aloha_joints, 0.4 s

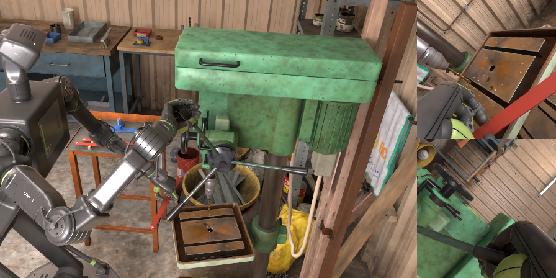R joints 74 38 -30 83 -65 65 49, 590 -134 1324, 81 58 1, -57 80 -16, 0, tips 17 53 119, 20 61 125, 5 45 122, -12 51 122, -28 52 109. L joints 18 27 -44 105 6 -68 34, 465 118 772, 7 7 -100, -97 24 -5, 7, tips 18 -31 107, 18 -61 108, 6 -45 63, -10 -42 56, -22 -42 51. Torso joints 447. Base. Camera 634 -1088 1864, -1 84 -54, 100 4 4
[0.317, 0.465, -0.769, 1.841, 0.108, -1.184, 0.600, 0.08, 0.018, -0.031, 0.107, 0.018, -0.061, 0.108, 0.006, -0.045, 0.063, -0.010, -0.042, 0.056, -0.022, -0.042, 0.051, 1.293, 0.664, -0.516, 1.446, -1.132, 1.141, 0.857, 0.00, 0.017, 0.053, 0.119, 0.020, 0.061, 0.125, 0.005, 0.045, 0.122, -0.012, 0.051, 0.122, -0.028, 0.052, 0.109, 0.447, 0.000, 0.000, 0.000]

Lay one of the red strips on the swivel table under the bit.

[0.484, 0.260, -0.898, 1.559, 0.225, -1.097, 0.395, 0.00, 0.018, -0.036, 0.104, 0.019, -0.054, 0.105, 0.006, -0.045, 0.063, -0.011, -0.042, 0.056, -0.022, -0.042, 0.051, 1.289, 0.667, -0.511, 1.446, -1.127, 1.145, 0.851, 0.00, 0.020, 0.073, 0.106, 0.020, 0.043, 0.118, 0.005, 0.042, 0.120, -0.012, 0.051, 0.122, -0.028, 0.052, 0.109, 0.447, 0.000, 0.000, 0.000]
